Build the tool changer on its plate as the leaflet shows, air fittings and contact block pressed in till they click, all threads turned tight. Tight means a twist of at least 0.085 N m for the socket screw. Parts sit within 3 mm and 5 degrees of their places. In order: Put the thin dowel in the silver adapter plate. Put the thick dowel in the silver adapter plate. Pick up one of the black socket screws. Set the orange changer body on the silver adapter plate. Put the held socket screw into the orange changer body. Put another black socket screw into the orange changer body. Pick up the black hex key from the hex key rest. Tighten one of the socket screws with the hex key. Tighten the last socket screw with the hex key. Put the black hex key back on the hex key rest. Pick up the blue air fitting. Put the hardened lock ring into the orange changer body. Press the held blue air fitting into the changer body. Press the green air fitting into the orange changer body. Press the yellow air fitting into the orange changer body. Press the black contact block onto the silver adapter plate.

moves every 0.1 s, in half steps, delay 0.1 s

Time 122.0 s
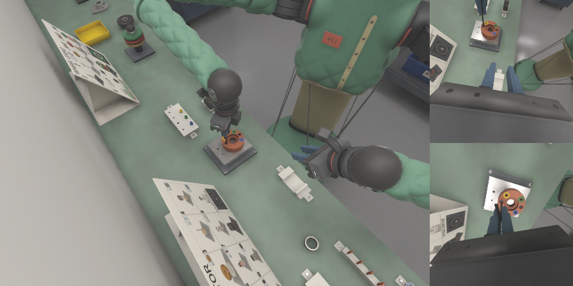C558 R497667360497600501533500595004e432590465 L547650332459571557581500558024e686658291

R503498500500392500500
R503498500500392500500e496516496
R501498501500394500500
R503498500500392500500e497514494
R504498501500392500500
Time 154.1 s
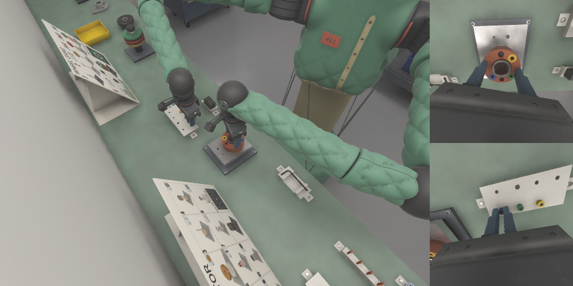C558 R463694393500600499441500581011e430614512 L503682365500600500464500593060e610637298

R503470500 L506472500
R507444499 L513446493
R521418490 L536430476
R540408481 L560430458
R561424465e494456439 L579448446
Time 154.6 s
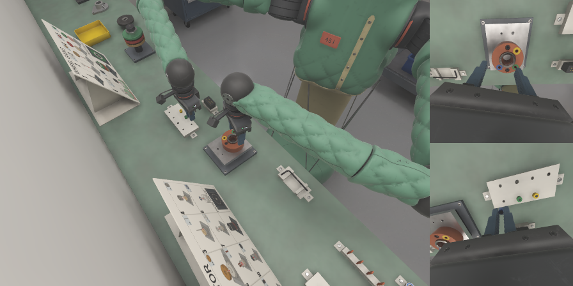C558 R466682391500600499441501581011e430612512 L508671361499600500464500593060e614632296

R580446453e494448414 L586464436
R591470445e494452397 L589478433
R594490445e497462391 L586482436
R594496445e501464387 L587482437
R593496446e507468384 L588480436
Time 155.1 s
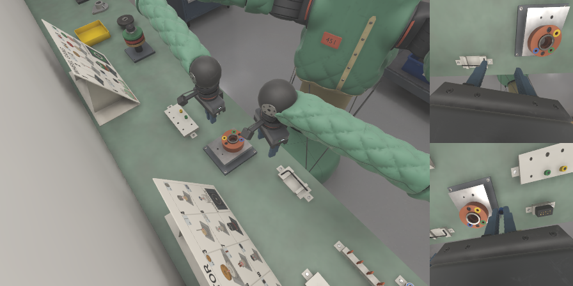C558 R490672376499600500441500581011e429598485 L533663342499600500464500593060e645628287

R594500447e510472384 L593480435
R588506450e514480388 L588482436
R570516460e514490405 L576484446
R550524471 L560486458
R524516488 L531492478
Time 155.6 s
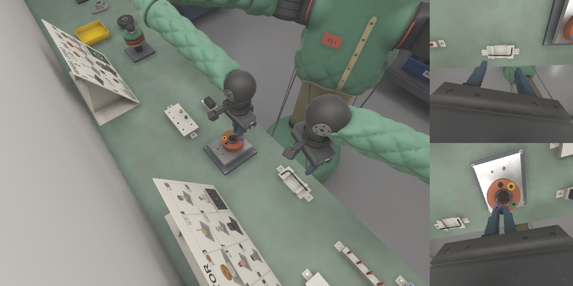C558 R509675365499600500441500581011e432592462 L553659327499600500464500593060e667627285

hold
hold
hold
hold
hold
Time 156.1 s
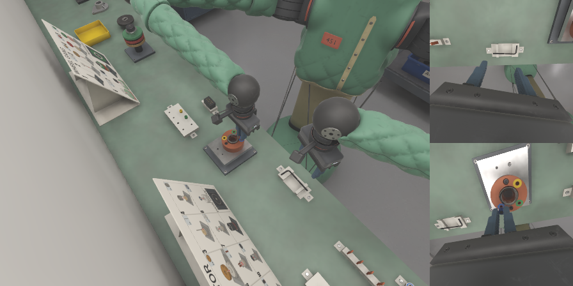C558 R511677364500600499441500581011e433592458 L555659325500600500464500593060e672627285

hold
R503498500
R503502500
R503506503 L504496501
R503506503
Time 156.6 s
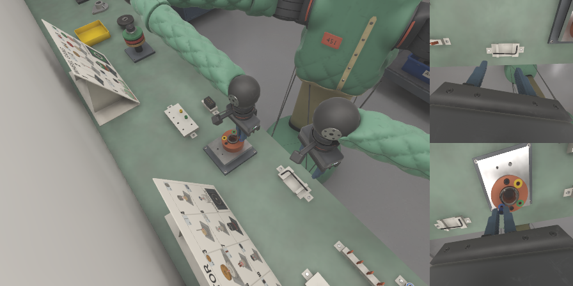C558 R511678363500600499441500581011e433593458 L555659325500600500464500593060e672627285

R503504500501500499500
R503504500
R503506500
R503506503
R504506501
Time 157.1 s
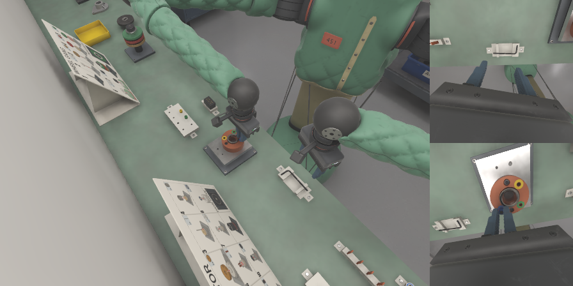C558 R511679363500600500441500581011e433594458 L555659325500600500464500593060e672627285

hold
hold
R503504500
R501508501
R501512501
R501518501
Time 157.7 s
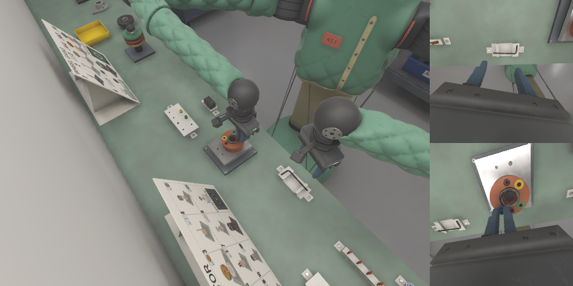C558 R511680363500600500441500581011e432594457 L555659325500600500464500593060e672627285

R501522501
R503524500
hold
hold
R501520501500500500500
hold
